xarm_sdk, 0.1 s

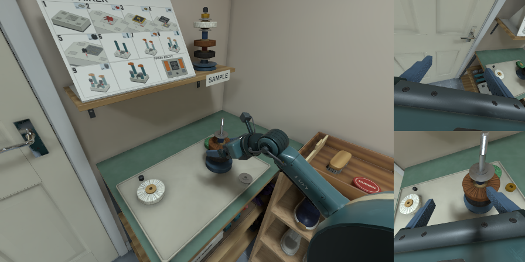R 516 -346 168, 81 17 -55, 21 -98 0, 110. L 354 430 428, 86 -16 -48, -16 -99 5, 110. Base. Head -27 32. Camera 109 -40 552, 76 -38 -53, -45 -89 0
right.set_servo_cartesian([516.3, -345.9, 167.9, -179.8, -56.3, 11.7])
right.set_gripper_position(849)
left.set_servo_cartesian([354.1, 429.7, 428.1, 173.5, -61.4, -3.3])
left.set_gripper_position(850)
base.move(0.0, 0.0, 0.0)
head.move(-26.6, 32.3)

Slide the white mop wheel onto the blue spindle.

right.set_servo_cartesian([506.0, -295.7, 149.2, -180.0, -55.9, 17.4])
left.set_servo_cartesian([354.6, 429.6, 428.0, 173.5, -61.4, -3.3])
base.move(0.1, 0.0, 0.0)
